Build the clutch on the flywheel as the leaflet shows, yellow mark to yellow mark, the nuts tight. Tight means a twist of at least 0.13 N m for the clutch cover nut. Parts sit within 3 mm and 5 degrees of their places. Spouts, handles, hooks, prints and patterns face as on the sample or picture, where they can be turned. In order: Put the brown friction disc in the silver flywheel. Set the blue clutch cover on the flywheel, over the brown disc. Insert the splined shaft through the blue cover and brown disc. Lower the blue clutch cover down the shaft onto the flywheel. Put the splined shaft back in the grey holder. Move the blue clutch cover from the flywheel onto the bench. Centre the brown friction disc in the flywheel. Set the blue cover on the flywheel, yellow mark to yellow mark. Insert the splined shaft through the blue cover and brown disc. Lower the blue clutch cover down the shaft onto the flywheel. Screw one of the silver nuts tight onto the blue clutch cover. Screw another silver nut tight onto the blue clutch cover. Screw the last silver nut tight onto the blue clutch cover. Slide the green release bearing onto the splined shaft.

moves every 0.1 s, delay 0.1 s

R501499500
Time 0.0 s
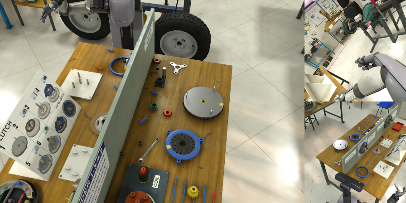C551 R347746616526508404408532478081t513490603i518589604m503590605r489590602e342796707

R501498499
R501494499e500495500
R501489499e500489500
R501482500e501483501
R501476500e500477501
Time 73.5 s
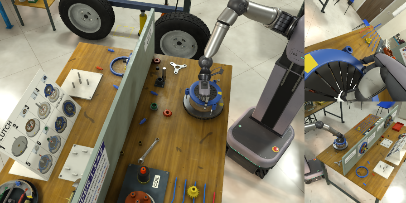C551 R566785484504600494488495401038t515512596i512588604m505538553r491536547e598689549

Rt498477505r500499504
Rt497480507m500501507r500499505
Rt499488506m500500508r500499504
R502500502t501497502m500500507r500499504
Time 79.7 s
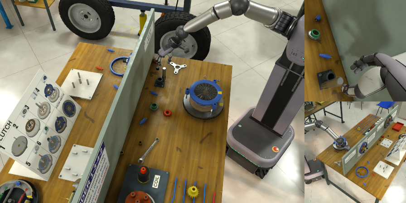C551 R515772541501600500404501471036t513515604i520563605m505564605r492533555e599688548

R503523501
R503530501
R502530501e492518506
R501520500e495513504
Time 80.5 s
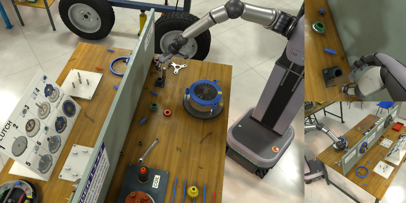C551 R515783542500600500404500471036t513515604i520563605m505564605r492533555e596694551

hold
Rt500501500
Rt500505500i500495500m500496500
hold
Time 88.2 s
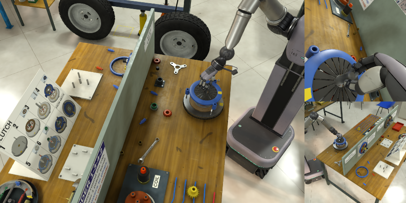C551 R567772497501600498410500457014t513525605i520552605m505550605r492536547e615667543

R502499502
R500499502
R500501500
R501502499e493505506
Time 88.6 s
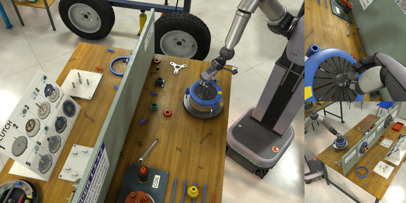C551 R567772497501600498410500457014t513525605i520552605m505550605r492536547e615668544

Re494504506
hold
hold
hold
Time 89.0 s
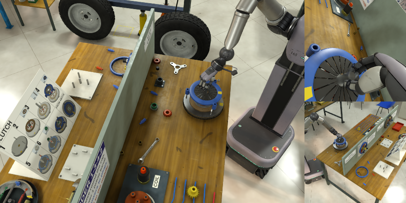C551 R567773497501600498410500457014t513525605i520552605m505550605r492536547e613669545

hold
R501502500
R501507500
R501510500
R501511499t500509497i500494498
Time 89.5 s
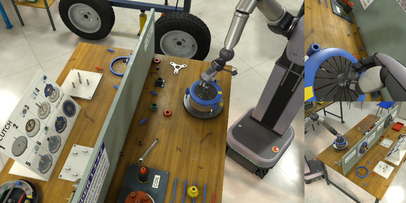C551 R567774497501600498410500457014t513525605i520552605m505550605r492536547e611670546

R502508499t500503499i500498499m500499499
Rt500499500i500501500m500501500
Rt500498500i499503500m500502500
Rt501497500i499504500m500503500
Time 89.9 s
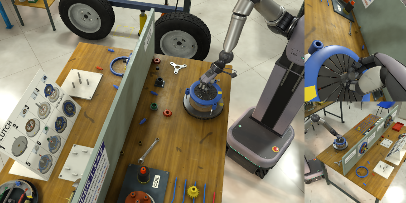C551 R567777497501600498410500457017t512523605i520553605m505552605r492536547e610672546

Rt501496500i500504500m500504500
Rt500493500i500507500m500510500r500499504
Rr500498505
Rr500498506
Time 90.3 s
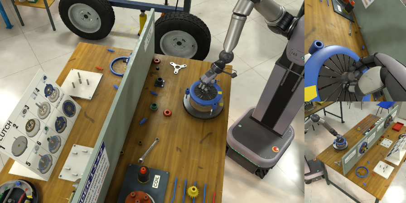C551 R567777497501600498410500457031t513517605i519561605m505560605r492535550e610672546

Rt500499500r500499505
R501498500
R501493500r500500502
R501486500
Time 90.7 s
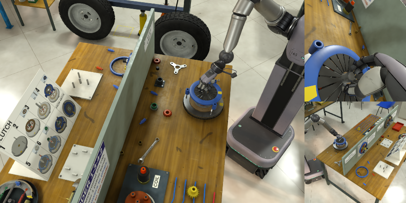C551 R567777497501600498410500457034t512516605i519562605m505563605r492534554e610672546

R501475500r500500501
R501468499
R501473500
R501483500
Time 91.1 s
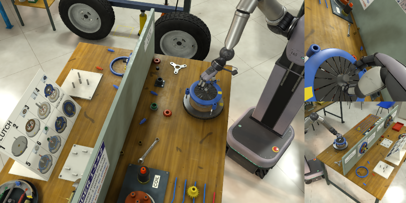C551 R567770497501600498410500457034t512516605i519562605m505563605r492534555e617666543

R501493500
hold
hold
hold
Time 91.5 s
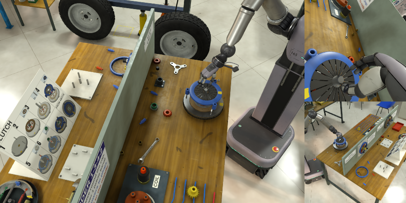C551 R567767497501600498410500457034t512516605i519562605m505563605r492534556e619664543

B496501500
B484504499
B468508499
R505496503499500501500 B458511499
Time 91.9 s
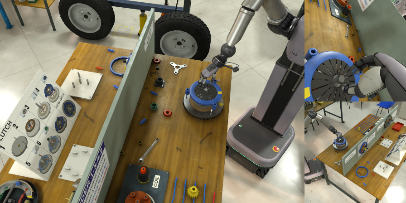C551 R570768498501600498410500457034t512516605i519562605m505563605r492534556e624664546

B458511499
B468508499
R497503497 B484504499
hold
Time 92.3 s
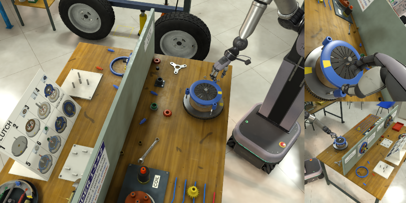C551 R586766509500600497410498457034t512516605i519562605m505563605r492534556e636665555

hold
hold
hold
hold
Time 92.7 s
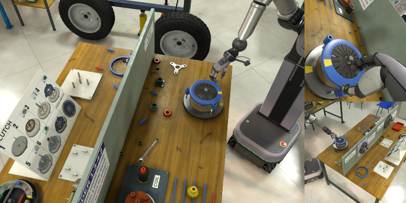C551 R583767508501600497410499457034t512516605i519562605m505563605r492534556e635665555

hold
hold
R501500503498507502500
R502500507495514504500
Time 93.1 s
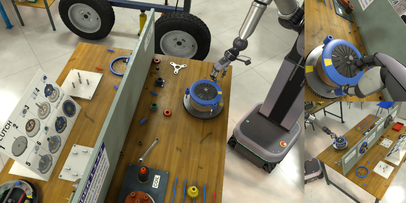C551 R584767508500600497410499457034t512516605i519562605m505563605r492534556e635665555

R504501510492519505500
R503501511491521505500
R503502511490522504500
R503502511490522504500
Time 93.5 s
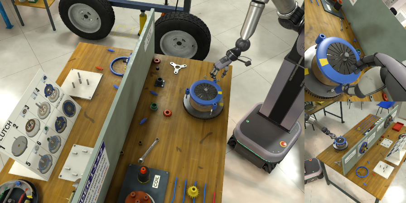C551 R584768512493599488403491479034t512516605i519562605m505563605r492534556e631667562

R504503510490522504500
R504504510490522503500
R503505510489522503500
R503506510489522502500
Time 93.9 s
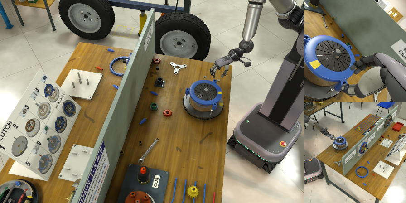C551 R585769514487597481401487502034t512516605i519562605m505563605r492534556e628670565

R503507509488521502500
R503507509488521501500
R503508508488521501500
R503508507487521500500e488515506
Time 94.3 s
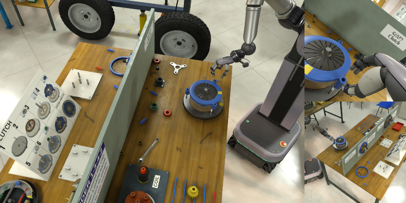C551 R585771517480594472404487527034t512516605i519562605m505563605r492534556e624674567

R503509507487521500500e487516506
R503509506486520500500
R503510506486520499500
R503510504486519499500
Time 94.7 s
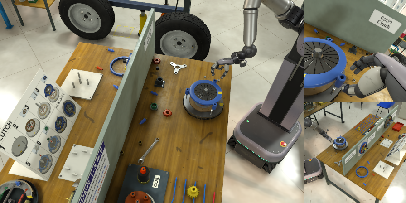C551 R586774519472589464413493549034t512516605i519562605m505563605r492534556e620679568

R502507503490514499500
hold
hold
hold
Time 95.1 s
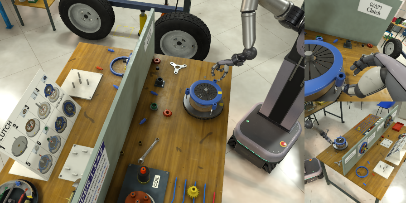C551 R586776520468585459421500562034t512516605i519562605m505563605r492534556e618681569

hold
R499506496
R497512493500499500500
R495516491
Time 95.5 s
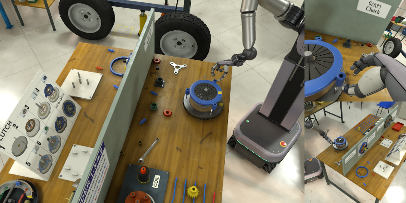C551 R585778519468585459421500562034t512516605i519562605m505563605r492534556e618683568

R494517491
R495517491
R495515492
R497511494
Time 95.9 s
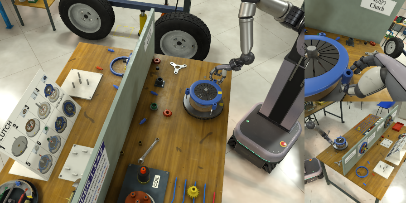C551 R583784516468585459421500561034t512516605i519562605m505563605r492534556e616687563

hold
hold
Rt500505500i501496500m500496500
Rt500506500m500495500
